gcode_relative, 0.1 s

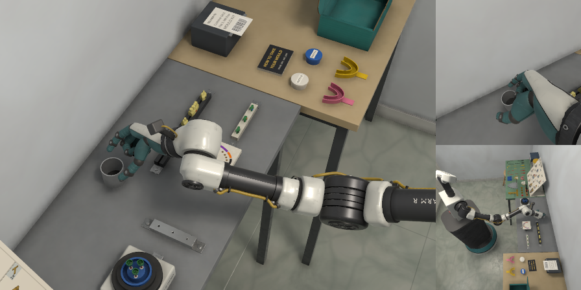R 705 -554 89, 74 19 -64, 25 -97 0, 46, tips 15 5 124, 15 89 126, 7 43 74, -10 40 66, -21 39 60. Base. Camera 610 202 1087, -10 -60 -79, -99 16 0

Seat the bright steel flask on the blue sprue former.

G91 G1 X1.1 Y-5.3 Z-1.8 A0.0 B0.0 C0.0 S46.2
